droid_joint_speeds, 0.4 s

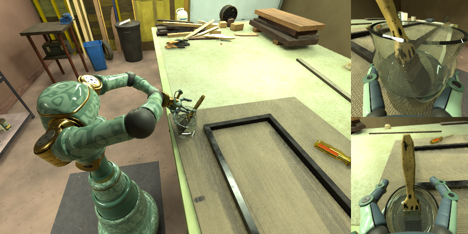R joints 111 7 -111 101 -146 76 18, 491 70 1183, 93 7 -36, 8 -100 0, 63, tips 0 -38 96, 0 36 97. L joints 60 57 -75 107 -59 4 -141, 464 77 1098, 60 -78 -17, -79 -61 0, 83, tips 0 57 91, 0 -47 98. Torso joints 482. Camera 363 -532 1663, 6 74 -67, 99 -10 -2

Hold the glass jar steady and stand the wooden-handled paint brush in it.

[0.26, 0.06, 0.16, 0.59, 0.25, 0.42, 0.18, 0.15, 0.000, 0.000, 0.000, 0.000, 0.000, 0.000, 0.00, 0.00, 0.00, 0.00, 0.00, 0.00, 0.00, 0.06, 0.000, 0.000, 0.000, 0.000, 0.000, 0.000, -0.001]
